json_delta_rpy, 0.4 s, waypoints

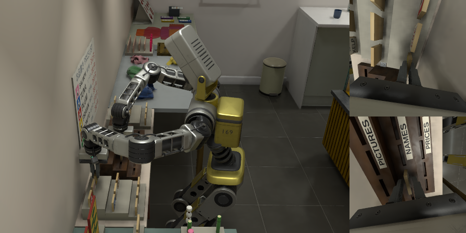R 397 122 89, 0 0 -100, -98 -20 0, 26. L 448 313 92, 0 0 -100, 98 20 0, 7. Base. Camera -84 1521 1115, 15 -85 -50, -98 -18 3

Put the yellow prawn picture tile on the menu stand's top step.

{"right": {"position": {"x": 0.0, "y": 0.0, "z": 30.0}, "rotation": {"roll": 0.0, "pitch": -0.2, "yaw": 0.2}}, "left": {"position": {"x": 0.0, "y": 0.0, "z": 6.0}, "rotation": {"roll": -0.3, "pitch": 0.1, "yaw": -0.1}, "grip": 0.00}, "base": {"forward": -0.5, "left": 0.0, "turn_left": 0.0}}
